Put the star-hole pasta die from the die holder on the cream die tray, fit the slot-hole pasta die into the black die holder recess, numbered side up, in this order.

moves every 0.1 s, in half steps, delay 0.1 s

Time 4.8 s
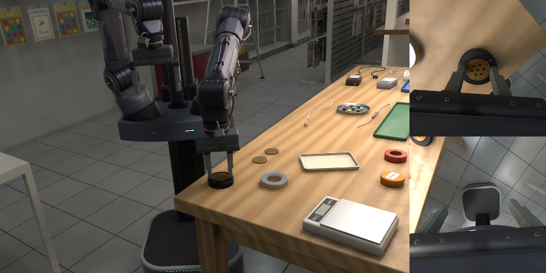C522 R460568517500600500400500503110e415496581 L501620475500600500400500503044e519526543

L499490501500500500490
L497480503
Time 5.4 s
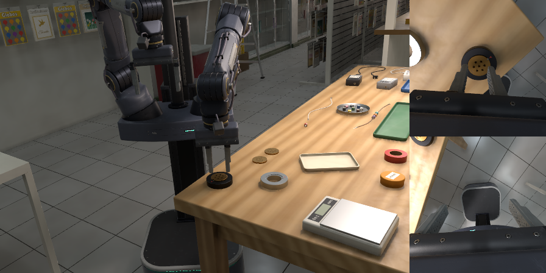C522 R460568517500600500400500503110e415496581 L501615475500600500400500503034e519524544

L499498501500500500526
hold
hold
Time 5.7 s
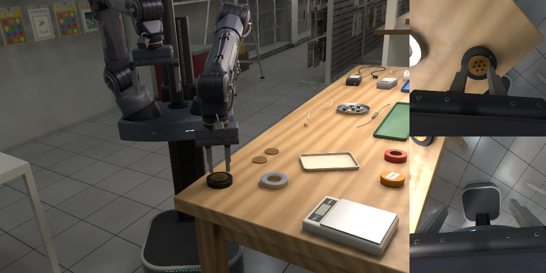C522 R460568517500600500400500503110e415496581 L501616475500600500400500503034e519524544

hold
hold
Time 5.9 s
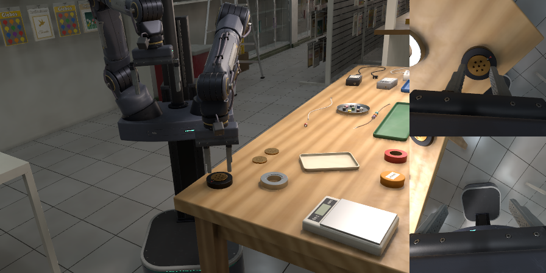C522 R460568517500600500400500503110e415496581 L501616475500600500400500503057e519524544

hold
hold
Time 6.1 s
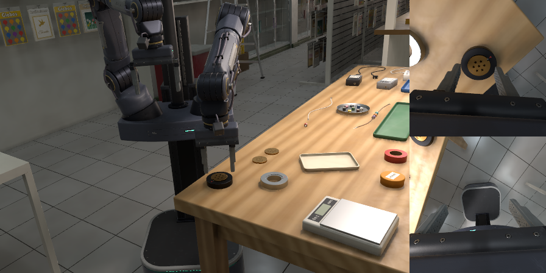C522 R460568517500600500400500503110e415496581 L501616475500600500400500503060e519524544

L499506501
L497514503
L497518503
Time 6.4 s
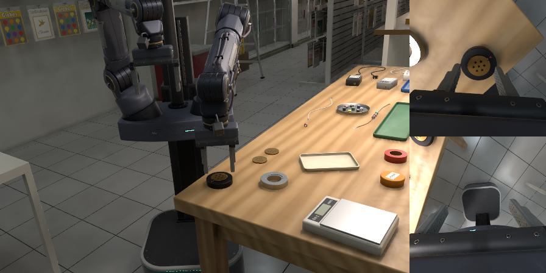C522 R460568517500600500400500503110e415496581 L500617475500600500400500503060e519525543

L499516501
L499512501
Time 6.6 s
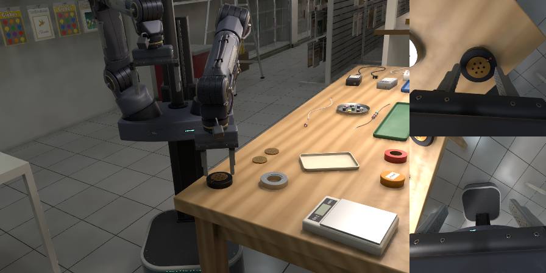C522 R460568517500600500400500503110e415496581 L500619475500600500400500503060e519526543

L499508501
L499504501
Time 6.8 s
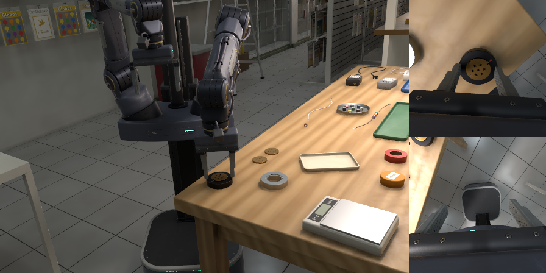C522 R460568517500600500400500503110e415496581 L500620475500600500400500503060e519526543

hold
L499500501
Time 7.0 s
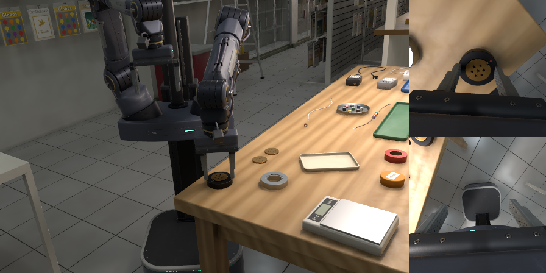C522 R460568517500600500400500503110e415496581 L500620475500600500400500503060e519526542

hold
L499500501500500500479
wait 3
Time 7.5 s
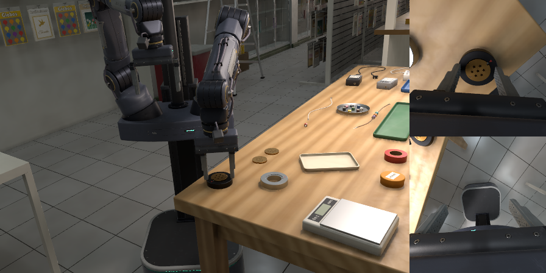C522 R460568517500600500400500503110e415496581 L500620475500600500400500503060e518526542

hold
hold
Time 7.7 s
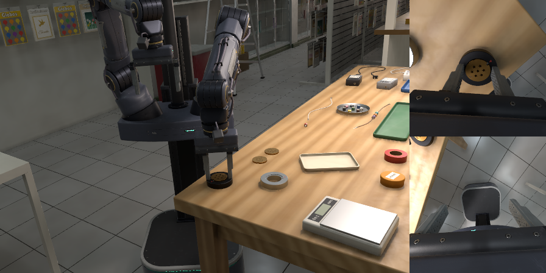C522 R460568517500600500400500503110e415496581 L500620475500600500400500503045e518526542

hold
L497498503
L497494503500500500494
L499482501
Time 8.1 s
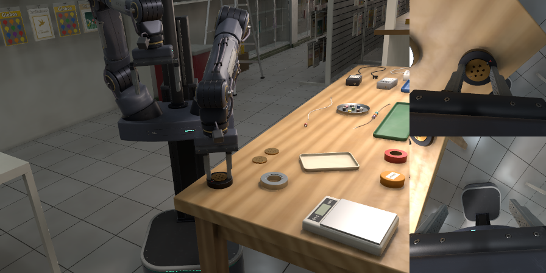C522 R460568517500600500400500503110e415496581 L500620475500600500400500503044e518526543

L499470501
L499464501
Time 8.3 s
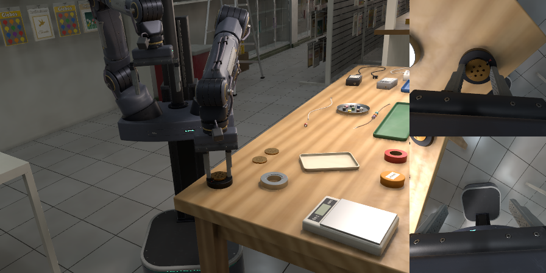C522 R460568517500600500400500503110e415496581 L500617475500600500400500503044e518525543

L499466504
L499474501
